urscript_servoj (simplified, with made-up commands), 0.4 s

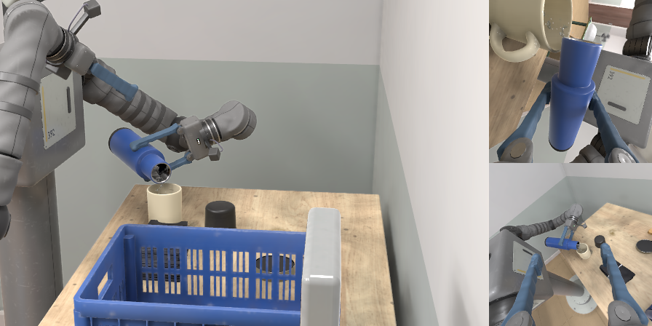R joints 54 60 9 131 -86 111 -16, 300 -206 1298, 20 83 -53, 89 -38 -27, 124. L joints 42 33 -44 109 -98 133 -24, 276 79 1031, -83 -46 -33, -24 -24 94, 70. Camera 880 -1697 1656, -19 93 -32, 98 20 0
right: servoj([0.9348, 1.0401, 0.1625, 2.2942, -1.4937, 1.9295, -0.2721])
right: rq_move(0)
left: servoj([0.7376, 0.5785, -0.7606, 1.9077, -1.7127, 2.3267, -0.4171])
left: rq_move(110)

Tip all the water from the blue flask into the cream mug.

left: servoj([0.7520, 0.5674, -0.7675, 1.8962, -1.7087, 2.3426, -0.3758])
left: rq_move(130)
